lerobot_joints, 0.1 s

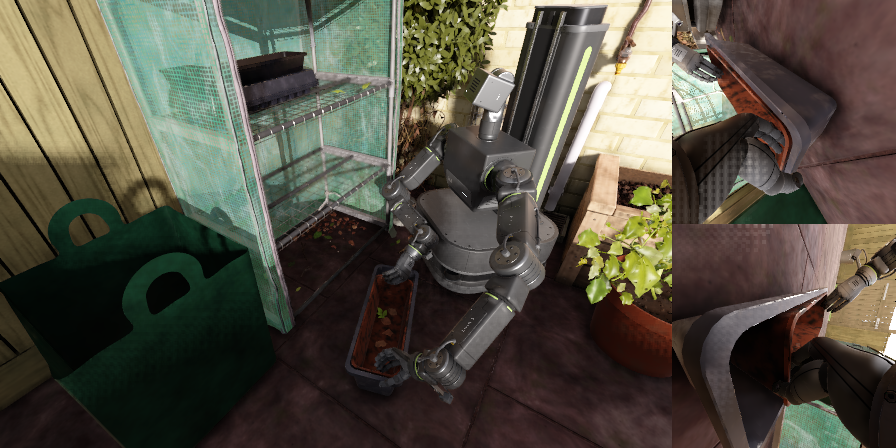R joints 50 -3 -95 93 -1 -78 13, 426 167 128, 67 -31 -68, 32 94 -12, 0, tips 14 36 104, 17 48 105, 4 45 106, -10 40 102, -23 43 92. L joints 75 64 -117 45 -5 57 -9, 550 521 134, 81 0 -59, 24 92 32, 38, tips 13 -16 104, 18 -68 105, 3 -66 105, -10 -63 102, -23 -65 92. Torso joints 23. Camera 714 973 962, -11 -81 -57, -99 16 -4
{"right_j1.pos": 50.0, "right_j2.pos": -3.2, "right_j3.pos": -94.6, "right_j4.pos": 92.9, "right_j5.pos": -1.3, "right_j6.pos": -77.5, "right_j7.pos": 13.0, "right_grip.pos": 0, "right_thumb_x.pos": 13.7, "right_thumb_y.pos": 35.7, "right_thumb_z.pos": 103.5, "right_index_x.pos": 17.5, "right_index_y.pos": 48.0, "right_index_z.pos": 104.8, "right_middle_x.pos": 4.4, "right_middle_y.pos": 44.6, "right_middle_z.pos": 105.6, "right_ring_x.pos": -10.2, "right_ring_y.pos": 40.1, "right_ring_z.pos": 101.9, "right_little_x.pos": -23.1, "right_little_y.pos": 43.1, "right_little_z.pos": 92.2, "left_j1.pos": 74.8, "left_j2.pos": 63.7, "left_j3.pos": -117.2, "left_j4.pos": 44.8, "left_j5.pos": -4.8, "left_j6.pos": 57.0, "left_j7.pos": -9.1, "left_grip.pos": 47, "left_thumb_x.pos": 12.9, "left_thumb_y.pos": -16.2, "left_thumb_z.pos": 104.4, "left_index_x.pos": 17.5, "left_index_y.pos": -67.5, "left_index_z.pos": 105.5, "left_middle_x.pos": 3.5, "left_middle_y.pos": -65.5, "left_middle_z.pos": 105.0, "left_ring_x.pos": -10.4, "left_ring_y.pos": -63.1, "left_ring_z.pos": 102.2, "left_little_x.pos": -23.5, "left_little_y.pos": -64.5, "left_little_z.pos": 91.9, "t1.pos": 23.2}

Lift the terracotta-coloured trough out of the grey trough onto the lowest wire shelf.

{"right_j1.pos": 50.0, "right_j2.pos": -3.3, "right_j3.pos": -94.5, "right_j4.pos": 92.8, "right_j5.pos": -1.1, "right_j6.pos": -77.7, "right_j7.pos": 12.9, "right_grip.pos": 0, "right_thumb_x.pos": 12.7, "right_thumb_y.pos": 51.9, "right_thumb_z.pos": 96.4, "right_index_x.pos": 16.7, "right_index_y.pos": 39.1, "right_index_z.pos": 101.7, "right_middle_x.pos": 4.3, "right_middle_y.pos": 37.2, "right_middle_z.pos": 101.7, "right_ring_x.pos": -10.5, "right_ring_y.pos": 38.3, "right_ring_z.pos": 100.6, "right_little_x.pos": -23.0, "right_little_y.pos": 43.1, "right_little_z.pos": 92.2, "left_j1.pos": 74.6, "left_j2.pos": 64.4, "left_j3.pos": -117.0, "left_j4.pos": 45.9, "left_j5.pos": -4.5, "left_j6.pos": 58.4, "left_j7.pos": -9.1, "left_grip.pos": 34, "left_thumb_x.pos": 12.9, "left_thumb_y.pos": -23.3, "left_thumb_z.pos": 103.3, "left_index_x.pos": 17.5, "left_index_y.pos": -61.7, "left_index_z.pos": 104.5, "left_middle_x.pos": 3.5, "left_middle_y.pos": -62.5, "left_middle_z.pos": 104.6, "left_ring_x.pos": -10.4, "left_ring_y.pos": -60.6, "left_ring_z.pos": 102.2, "left_little_x.pos": -23.5, "left_little_y.pos": -62.0, "left_little_z.pos": 91.9, "t1.pos": 23.2}
